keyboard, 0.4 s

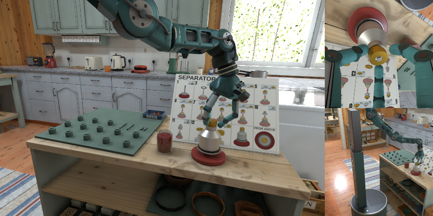R 171 200 561, -26 96 8, -91 -28 30, 43, tips 0 -30 153, 26 15 153, -26 15 152. Base. Camera 340, 1 28 96, 100 -3 0

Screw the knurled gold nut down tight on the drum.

> d1 w1 q32
